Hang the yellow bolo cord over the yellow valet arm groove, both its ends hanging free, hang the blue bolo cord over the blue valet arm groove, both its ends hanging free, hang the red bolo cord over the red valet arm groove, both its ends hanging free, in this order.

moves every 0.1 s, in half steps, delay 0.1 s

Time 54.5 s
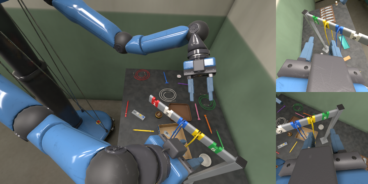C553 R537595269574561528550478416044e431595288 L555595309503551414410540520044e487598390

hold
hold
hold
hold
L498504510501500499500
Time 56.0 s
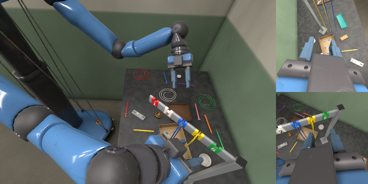C553 R537595269574561528550478416044e431595288 L548619343508566425414542528044e476622407

L477568583514500495500
L477568583514500495500
L475568581516500496500
L473570581516500496500
L474568580516502496500
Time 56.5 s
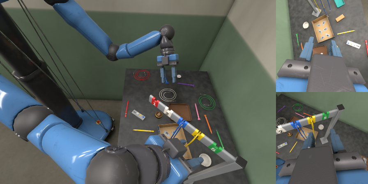C553 R537595269574561528550478416044e431595288 L541640369512576436416541534044e464634417

L475566581516502496500
L475566584516500496500
L474566586517500498500
L473564584517502498500
L473564584517502498500
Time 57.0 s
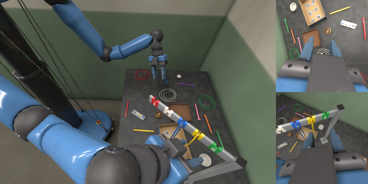C553 R537595269574561528550478416044e431595288 L534659392514585448417539541044e453641424

L471564586517500498500
L471560586517500500500
L471558588518502502500
L471556591518502502500
L471554591520502503500
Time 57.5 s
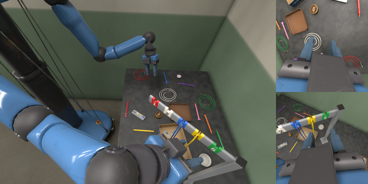C553 R536595269574561528550478416044e431595288 L527674414513591461418532548044e442646429

L468554591518502505500
L468552591518502505500
L468552591518502505500
L468552591518504505500
L470554590520504506500
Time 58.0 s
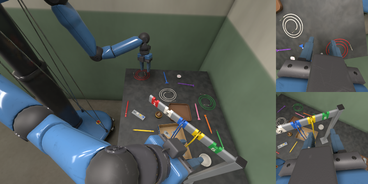C553 R536595269574561528550478416044e431595288 L518689440509597477418520554044e437647433

L470554590521504505500
L470554590521504505500
L468552586518504505500
L471544571515502505500
L475534557514502506500
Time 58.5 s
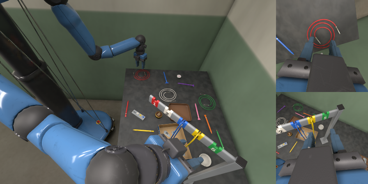C553 R537595269574561528550478416044e431595288 L509705465503600493420506560044e434648436

L482522539510502504500
L490514524506502503500
L495506513
hold
hold
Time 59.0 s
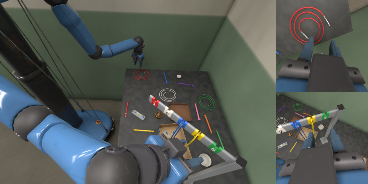C553 R537595269574561528550478416044e431595288 L506709473500600500421500561044e434648437

hold
L496522504500496500470
L490542510501494499500
L488548514501492499500
L488548514500492500500
L493544510
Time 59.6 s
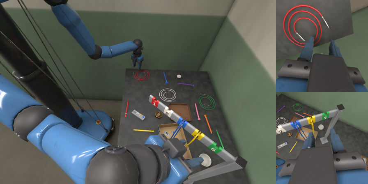C553 R536595269574561528550478416044e431595288 L503720475500600500417500556029e434647437

L497536503
L500526500
L500520500
L500516500
L500512500
